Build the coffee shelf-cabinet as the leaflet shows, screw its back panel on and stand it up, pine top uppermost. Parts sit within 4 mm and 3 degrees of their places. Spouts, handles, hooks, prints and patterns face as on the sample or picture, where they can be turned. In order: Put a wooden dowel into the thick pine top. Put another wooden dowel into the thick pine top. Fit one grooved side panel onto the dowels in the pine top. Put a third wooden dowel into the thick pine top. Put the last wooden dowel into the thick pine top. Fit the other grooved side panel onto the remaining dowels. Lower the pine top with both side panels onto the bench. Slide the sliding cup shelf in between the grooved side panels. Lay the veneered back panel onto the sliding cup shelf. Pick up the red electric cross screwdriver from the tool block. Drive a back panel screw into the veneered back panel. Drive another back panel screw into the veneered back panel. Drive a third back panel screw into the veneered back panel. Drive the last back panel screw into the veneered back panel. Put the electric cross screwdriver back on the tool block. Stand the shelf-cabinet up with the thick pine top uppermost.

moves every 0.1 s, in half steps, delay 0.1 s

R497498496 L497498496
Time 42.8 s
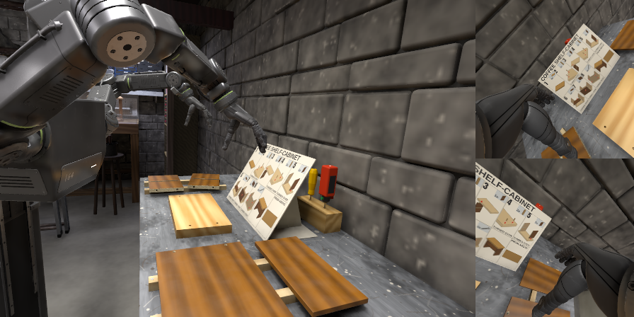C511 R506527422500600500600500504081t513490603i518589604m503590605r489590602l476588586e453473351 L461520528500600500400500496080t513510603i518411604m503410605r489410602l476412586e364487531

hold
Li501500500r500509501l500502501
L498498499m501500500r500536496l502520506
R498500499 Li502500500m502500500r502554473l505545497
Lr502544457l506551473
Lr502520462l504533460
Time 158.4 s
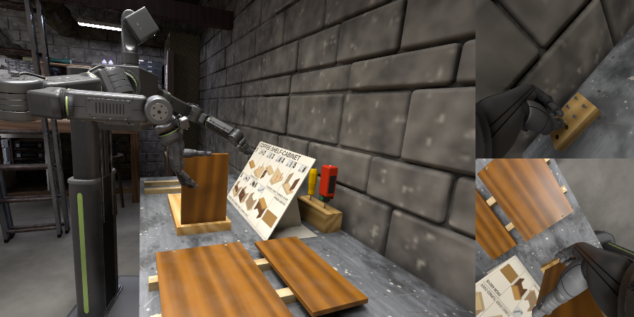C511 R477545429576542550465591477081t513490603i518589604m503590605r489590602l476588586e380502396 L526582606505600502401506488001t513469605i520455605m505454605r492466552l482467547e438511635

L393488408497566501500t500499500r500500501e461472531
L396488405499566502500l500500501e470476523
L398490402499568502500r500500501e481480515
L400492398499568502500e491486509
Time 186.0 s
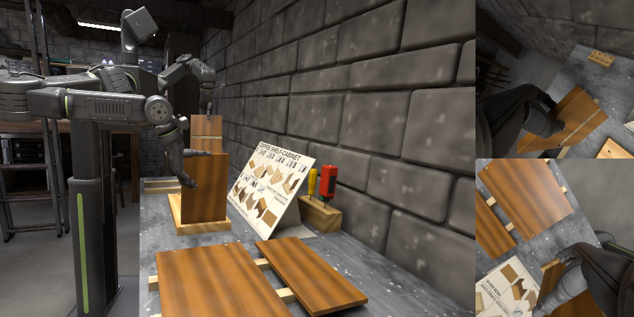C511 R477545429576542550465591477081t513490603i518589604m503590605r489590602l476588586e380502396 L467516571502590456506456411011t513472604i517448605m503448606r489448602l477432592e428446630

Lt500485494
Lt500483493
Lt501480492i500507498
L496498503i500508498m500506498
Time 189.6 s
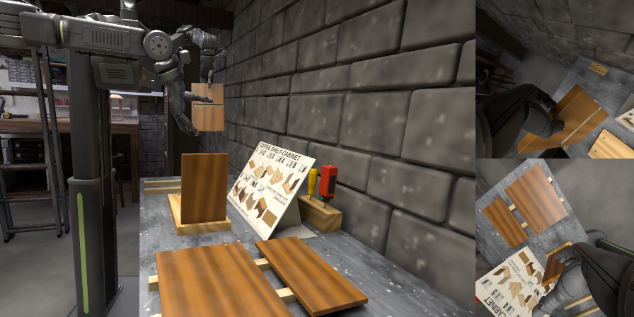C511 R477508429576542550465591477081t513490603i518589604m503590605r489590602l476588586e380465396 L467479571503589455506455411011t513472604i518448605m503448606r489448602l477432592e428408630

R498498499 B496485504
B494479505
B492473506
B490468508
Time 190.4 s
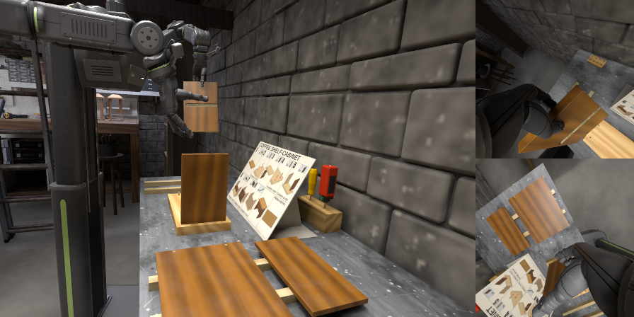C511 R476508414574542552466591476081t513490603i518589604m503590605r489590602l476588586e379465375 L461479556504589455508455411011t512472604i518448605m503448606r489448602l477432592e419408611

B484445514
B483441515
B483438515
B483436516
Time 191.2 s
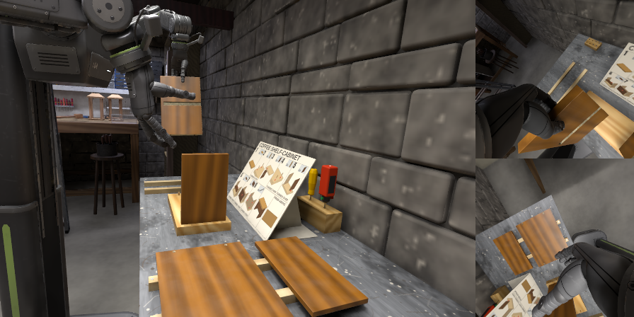C511 R474508369569542559468591473081t513490603i518589604m503590605r489590602l476588586e381464325 L446479510508589456517455412011t512472604i518448605m503448606r489448602l477432592e400408563

B481433516
B482434516
B483436516
B483439515
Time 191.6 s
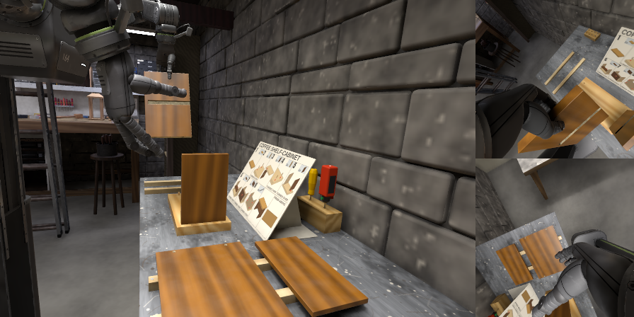C511 R474508346566542562470591471081t513490603i518589604m503590605r489590602l476588586e384464297 L440479484510589456521455413011t512472604i518448605m503448606r489448602l477432592e391408535

B483441515
B484445514
B486449513
B487453511
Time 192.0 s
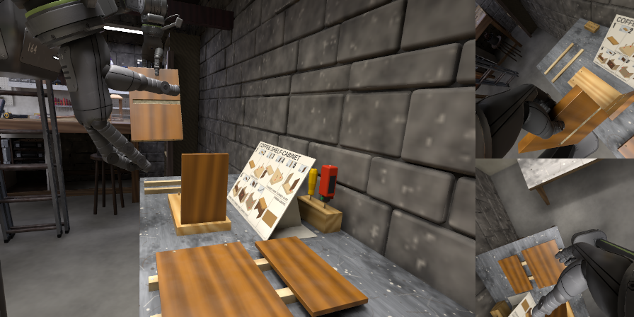C511 R476508325563542565471591470081t513490603i518589604m503590605r489590602l476588586e388464272 L436479461512589457525455414011t512472604i518448605m503448606r489448602l477432592e385408511

B488457510
B489462509
B491468508
B492474507
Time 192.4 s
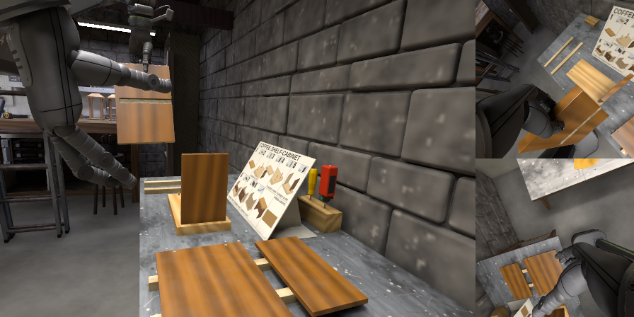C511 R478508309561542567472591469081t513490603i518589604m503590605r489590602l476588586e391464254 L433479445513589457527455415011t512472604i518448605m503448606r489448602l477432592e381408493

B494480506
B496485504
B498491502
hold
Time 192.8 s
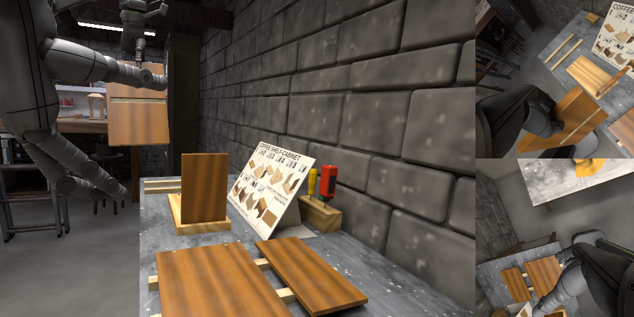C511 R479508302560542568472591469081t513490603i518589604m503590605r489590602l476588586e394464245 L432479436514589458529455415011t512472604i518448605m503448606r489448602l477432592e379408483

Lt501482492i500507498m501507497
hold
hold
Lt502480491
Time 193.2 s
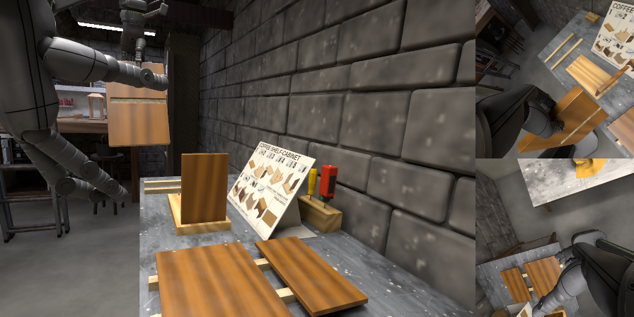C511 R479508301560542568472591468081t513490603i518589604m503590605r489590602l476588586e394464244 L432479436514589457529455415011t512472604i518448605m503448606r489448602l477432592e379408482

Lt502479491i499508498
Lm500508497
Li499510497
hold
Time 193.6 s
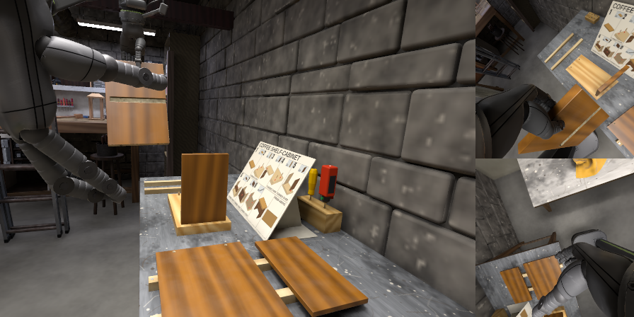C511 R479508301560542568472591469081t513490603i518589604m503590605r489590602l476588586e393464244 L432479436514589458529455415011t513471604i517447606m503448606r489448602l477432592e379408482

hold
Lt501481492i500509497
hold
L497496501
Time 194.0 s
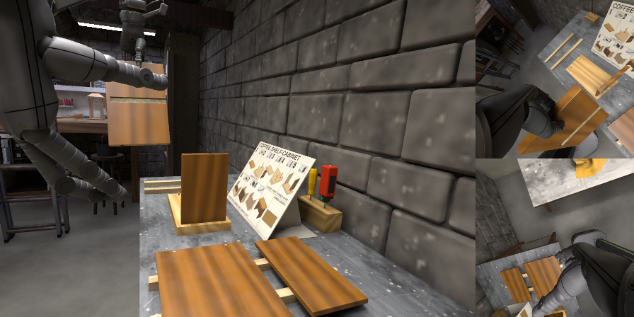C511 R479508301560542568472591468081t513490603i518589604m503590605r489590602l476588586e393464244 L432479436514589457529455415011t513471604i517447605m503448606r489448602l477432592e379408482

L506494514
L517488532500498496500e489498499
L532482555501498494500e481496501
L547476574500498491500e478496502
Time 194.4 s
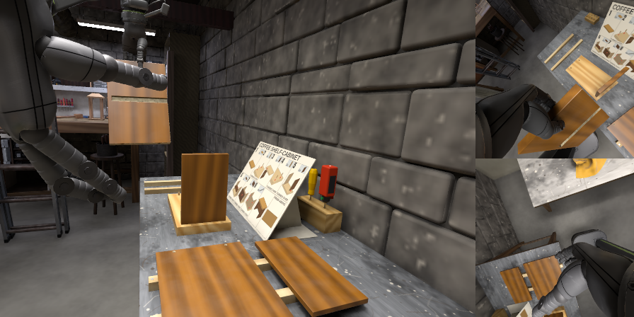C511 R479508301560542568472591469081t513490603i518589604m503590605r489590602l476588586e393464244 L433478438514589458529455415011t513471604i517448605m503448606r489448602l477432592e378408483

L555476590503498490500e484502505
L561478600503496490500e490506506
L561484604507496490500
L560492606507496490500
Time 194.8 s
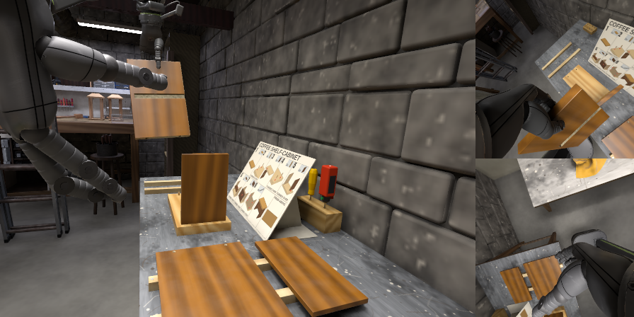C511 R479508301560542568472591468081t513490603i518589604m503590605r489590602l476588586e393464244 L443475452519589459528455415011t513471604i517448605m503448606r489448602l477432592e375408483

L555500606510496494500
L553508607510496494500
L551520606513498496500
L546530606513498496500e534516500
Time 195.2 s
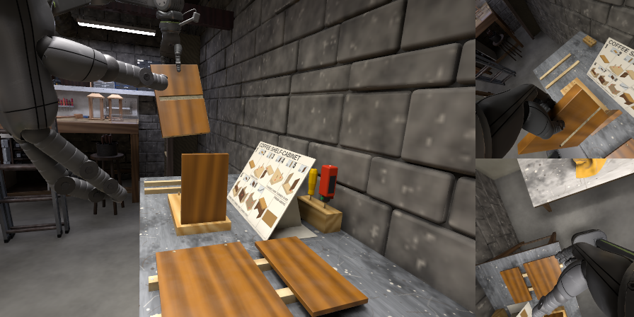C511 R479508301560542568472591468081t513490603i518589604m503590605r489590602l476588586e393464244 L453475470523590463528458414011t513471604i517448605m503448606r489448602l477432592e377411485

L541540603516498499500e539518498
L536548600515498501500
L529560596518500505500
L522570593517502507500
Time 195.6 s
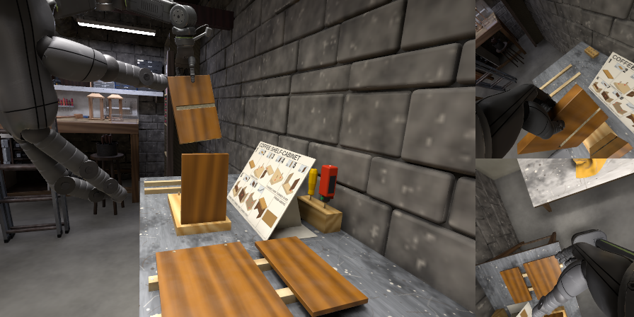C511 R479508301560542568472591468081t513490603i518589604m503590605r489590602l476588586e393465244 L461481489524593471529465411011t513471604i517448605m503448606r489448602l477432592e383415485

L515580584519502507500e546550506
L507586578519502510500t500481492e541566512
L500594570520502513500e536576514
L492598563519504515500e535578511
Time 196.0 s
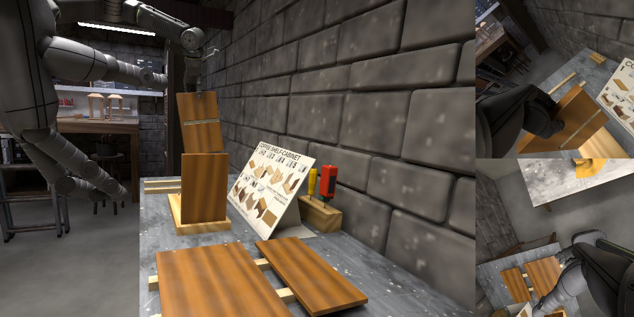C511 R479508301560542568472591468081t513490603i518589604m503590605r489590602l476588586e393465244 L465495504518596480529475408011t513471604i517448605m503448606r489448602l477432592e391423486

L485604555518504516500e533576506
L478606547519506519500e533574502
L473606538518506521500e535576498
L469604529517506520500
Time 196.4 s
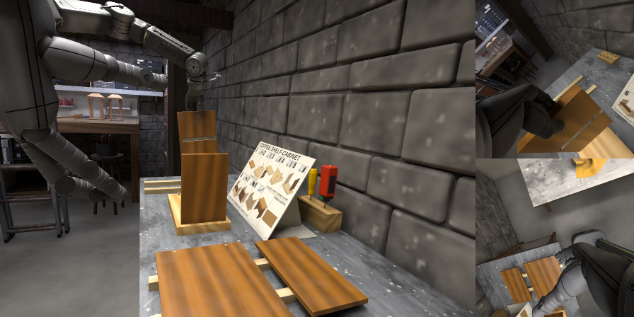C511 R479508301560542568472591468081t513490603i518589604m503590605r489590602l476588586e393465244 L463513515508599491529489405011t513471604i517448605m503448606r489448602l477432592e396436488

L471590521513504518500
L475570514510504515500e519552494
L485540508e511536497
Le504522500
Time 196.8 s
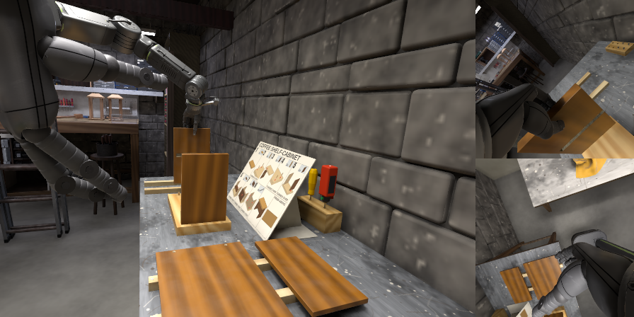C511 R479508302560542568472591468081t513490603i518589604m503590605r489590602l476588586e393465244 L458530520496600499527500404011t513471604i517448605m503448606r489448602l477432592e401447487

L496502500502500501500
hold
hold
hold
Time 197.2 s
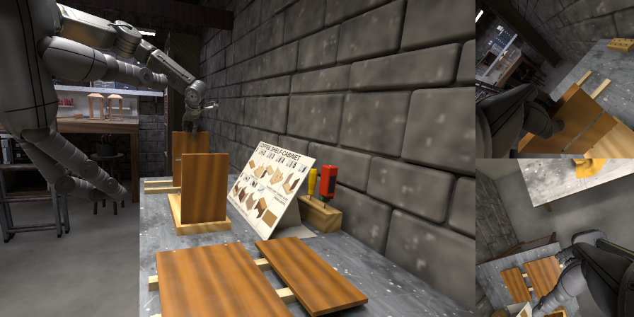C511 R479508301560542568472591468081t513490603i518589604m503590605r489590602l476588586e393464244 L457532521494600500526502403011t513471604i518447605m503448606r489448602l477432592e401449487

hold
hold
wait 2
L495506497
L492516498
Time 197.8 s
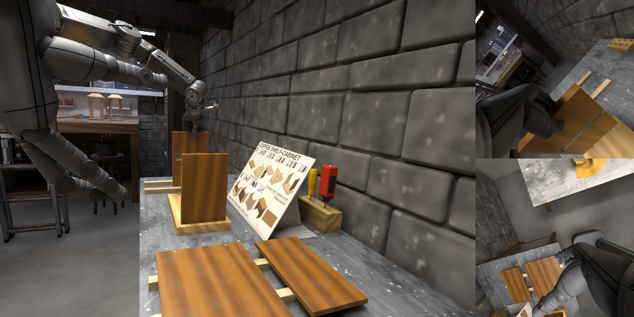C511 R479508301560542568472591468081t513490603i518589604m503590605r489590602l476588586e393464244 L457532520494600500526502403011t513471604i518447605m503448606r489448602l477432592e401449487

L492526498
L492526498500498500500
L494516499
hold
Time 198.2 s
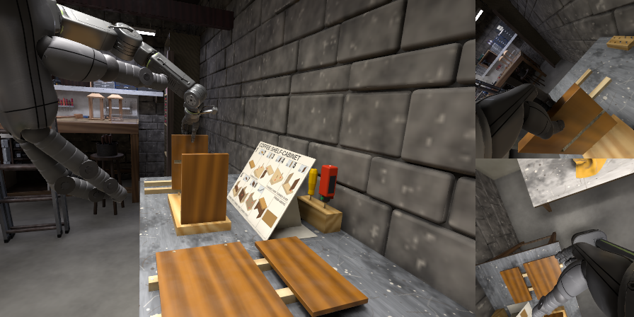C511 R479508301560542568472591468081t513490603i518589604m503590605r489590602l476588586e393464244 L456536520494600500526502404011t513471604i518447605m503448606r489448602l477432592e402451486

hold
hold
L498500499
L501502498
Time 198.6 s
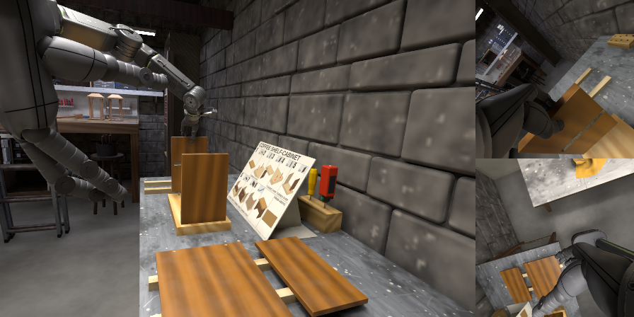C511 R479508301560542568472591468081t513490603i518589604m503590605r489590602l476588586e393464244 L456537520494600500527502404011t513471604i518447605m503448606r489448602l477432592e402452486

L501502498
L501500498
L498502499
L496502498
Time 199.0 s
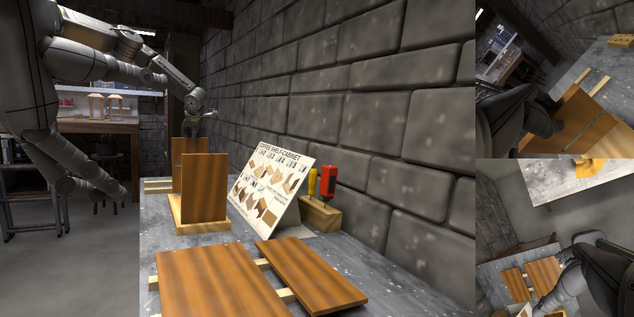C511 R479508301560542568472591468081t513490603i518589604m503590605r489590602l476588586e393464244 L456538520494600500527502404011t513471603i518447605m503448606r489448602l477432592e402453486

L496504498
L498504499
hold
L498500499
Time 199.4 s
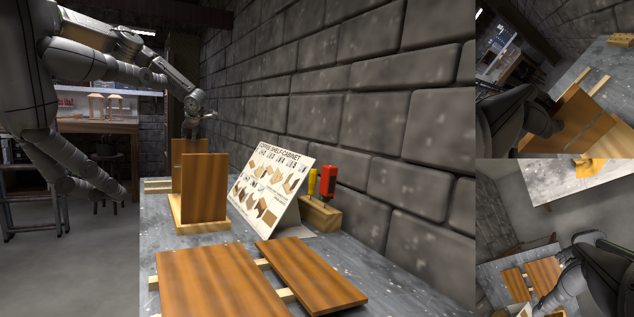C511 R479508301560542568472591468081t513490603i518589604m503590605r489590602l476588586e393464244 L456540520494600500527502404011t513471603i518447605m503448606r489448602l477432592e403454485

hold
hold
L496504498
L498510499t500481492m501509496
L498516499
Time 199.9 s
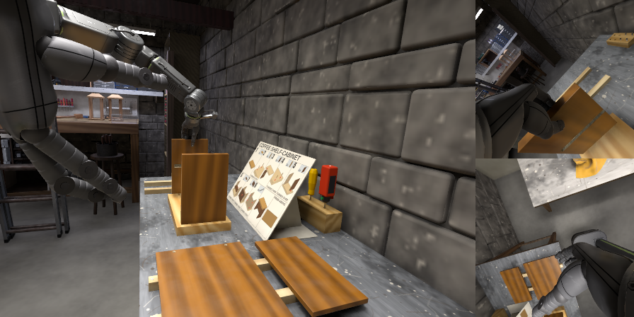C511 R479508301560542568472591468081t513490603i518589604m503590605r489590602l476588586e393464244 L456540520494600501527502404010t513471603i518447605m503448606r489448602l477432592e403454485

L496518500e500526500
L496522500t500480491e501526498
L495524502t500479491m500509496
Lt500478490i499510497
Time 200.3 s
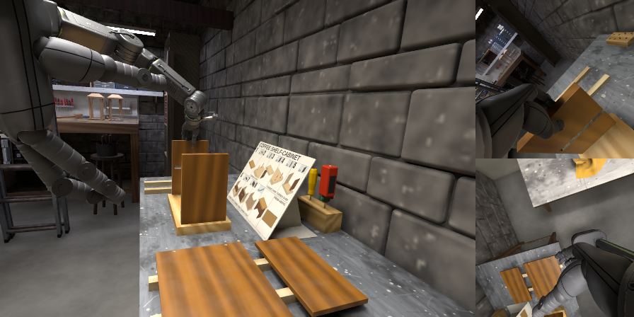C511 R479508301560542568472591469081t513490603i518589604m503590605r489590602l476588586e393464244 L457542520494600501527502404010t513471603i518447605m504448606r489448602l477432592e403457485

Lt500477489i499511496
Lm500510496r500502500
Lt501476488i500512496m501511495
Lt501475488i500513496r501503499
Lt501480491i500510497m501509496
L496506500t500493498i500504499m499503499r500501500
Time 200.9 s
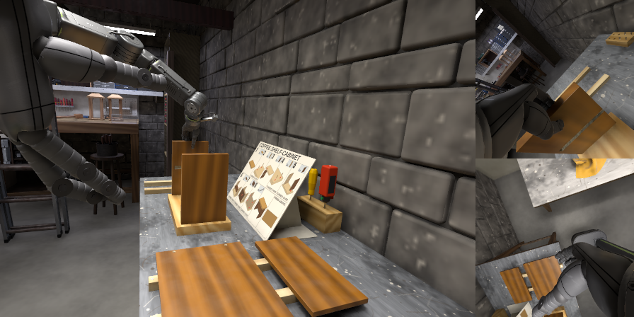C511 R479508301560542568472591469081t513490603i518589604m503590605r489590602l476588586e394464244 L457543520494600501527503404010t512470603i517447605m504448605r490448602l477432592e403457485

L498498499t500501500i500499500m499500500r499499500l500499500
L498496499i500499500m499499500r499498500l500498500
L497498501t499502500i499498500m500498500r500498500l500497500
Lt500502500i499498500m500498500r500497500
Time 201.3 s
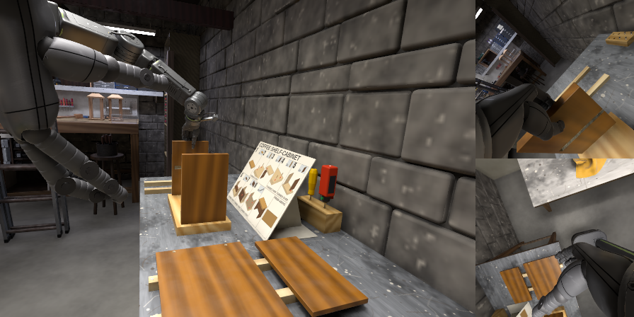C511 R479508301560542568472591468081t513490603i518589604m503590605r489590602l476588586e394464244 L457542520494600501527502404014t513472603i517445605m503446605r489446603l477430592e403457485

L496494503t500506500i500494500m500493500r500493500l501497500
L497476501t500510501i501494500m500493500r500492500l500497500
L497456501t500508501l500499500
L497444501
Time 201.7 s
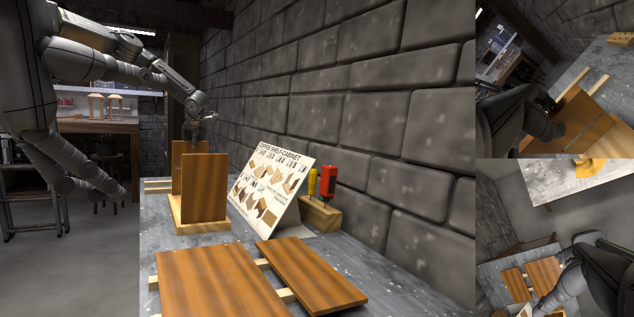C511 R479508301560542568472591468081t513490603i518589604m503590605r489590602l476588586e393464244 L457540520494600501527502404027t512480604i517440605m503440605r489439603l477426592e403456485

L496442498
L496456491l500502500
L498474483l499501500
L499492472l500504500e505490498
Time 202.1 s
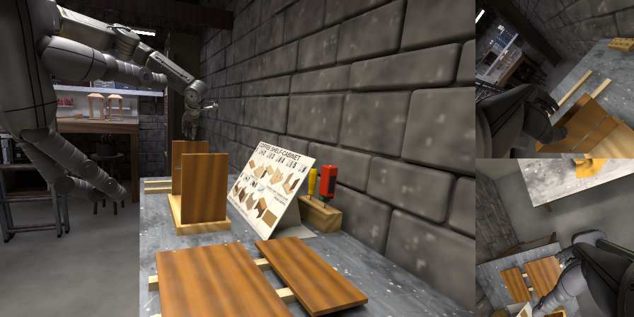C511 R479508301560542568472591468081t513490603i518589604m503590605r489590602l476588586e393464244 L457531520494600501527502404031t512483604i517439605m503438605r489437603l477428592e399451488

L498504465l500502500e508494497
L499508472l500505500e509500496
L497512485l500505500e508506497
L498516495l500505500e507506495
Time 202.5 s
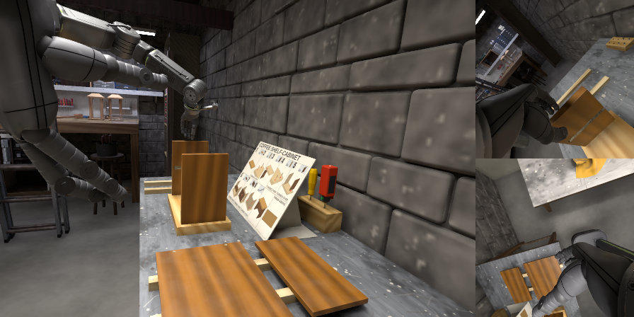C511 R479508301560542568472591468081t513490603i518589604m503590605r489590602l476588586e393464244 L457532515494600501527502404031t512483604i517439605m503438605r489437603l477432592e400450487

L496520498
L497522501
L497522501
L498526499500500500500
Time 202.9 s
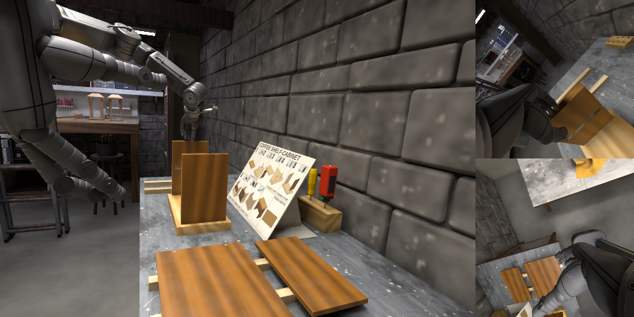C511 R479508301560542568472591469081t513490603i518589604m503590605r489590602l476588586e393464244 L457534514494600501527503404031t512483604i517439605m503438605r489437603l477436592e401451487

L497530501
L497532501
L496530503
L496530503i501500501
